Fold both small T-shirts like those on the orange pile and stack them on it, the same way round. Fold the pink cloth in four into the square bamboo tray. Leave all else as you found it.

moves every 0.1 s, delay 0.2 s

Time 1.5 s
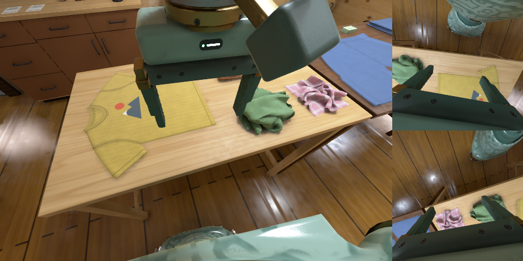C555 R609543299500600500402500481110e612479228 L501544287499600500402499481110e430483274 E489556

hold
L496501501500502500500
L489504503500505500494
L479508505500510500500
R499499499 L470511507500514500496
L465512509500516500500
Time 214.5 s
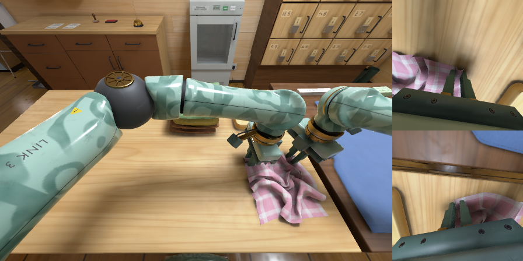C550 R577604308500600500533500406012e631542260 L541604306500600500495500600014e470538299 E500550

hold
R501503498500501501497 L500502498
L500502498500500500494
R501503498499500500500 L500502498500500500494
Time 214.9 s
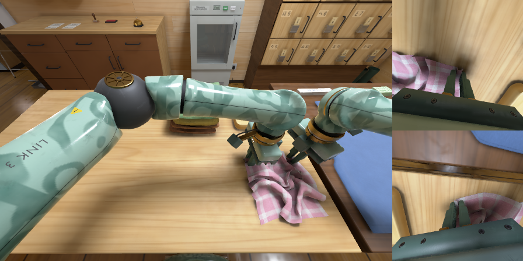C550 R577604308500600500533500406003e631542260 L541604306500600500494500600011e470538299 E500550

R501503498 L500502498500500500495
L500502498500500500495
L500502499500500500495
hold
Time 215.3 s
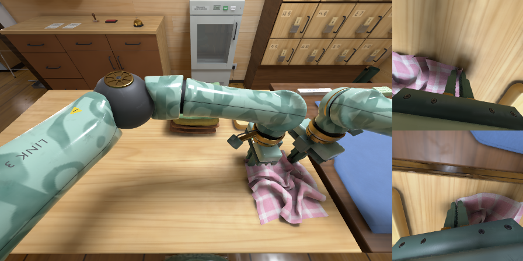C550 R577604308500600500533500406003e631542259 L542604305500600500494500600009e470538299 E500550

hold
R501496498500503501500 L499496499
R500489497501506501500 L497489499501501500500
R500479497502510500500 L495478500502501500500
R499472496502512500500 L493470500502502500500
R499469497502513500500 L491468500502502501500
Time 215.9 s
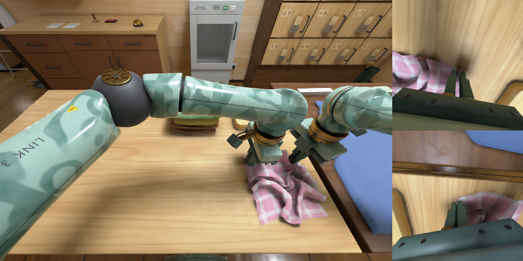C550 R577602307499600501529501404003e632542258 L541602305500600501495499600009e469537299 E500550

R499469498502513500500 L491469500502502501500
R499469499502512500500 L490469500503501500500
R499470499503510501500 L489469501503501500500
R498471500505506501500 L488470501505501500500
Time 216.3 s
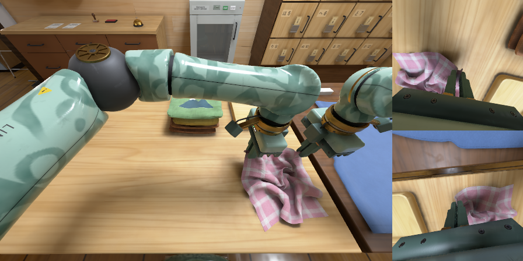C550 R577590306500600504511504401003e632537256 L538590305500600504498496600009e466528300 E500550

R498471501506502500500 L488471501506500501500
R497471502507500500500 L486471501507500501500
R497471502507500500500 L485470501508500500500
R497472501507500500500 L484471501508500500500
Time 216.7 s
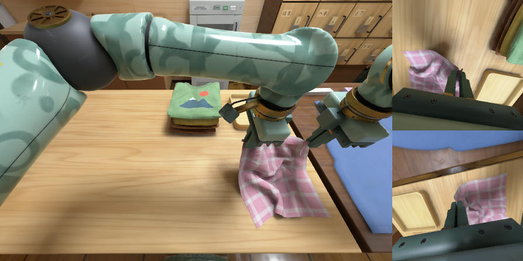C550 R576577306500599511502511401003e633534255 L533577306500599511498489599009e461518299 E500550

R496472501508500500500 L484472501507500501500
R496472502508500500500 L484471501507500501500
R496471502507500500500 L484471501508500500500
R495471502507500500500e499487501 L484471502508500500500
